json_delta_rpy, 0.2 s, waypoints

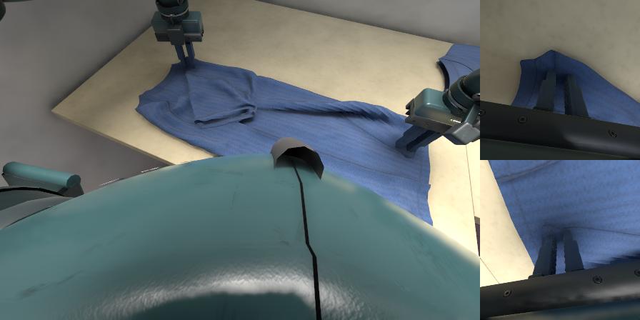R 391 -297 798, 0 0 -100, 20 98 0, 12. L 556 262 797, 0 -1 -100, 18 -98 1, 14. Base. Head 12 62. Camera 92 13 1155, 46 10 -88, 21 -98 0

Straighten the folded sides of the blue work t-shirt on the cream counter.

{"right": {"position": {"x": -4.6, "y": -6.2, "z": -1.5}, "rotation": {"roll": -0.5, "pitch": -0.1, "yaw": 3.0}}, "left": {"position": {"x": -2.4, "y": 4.1, "z": -0.9}, "rotation": {"roll": 0.5, "pitch": 0.1, "yaw": 1.0}}, "base": {"forward": -0.2, "left": 0.0, "turn_left": 0.0}, "head": {"pan": 0.0, "tilt": -0.1}}
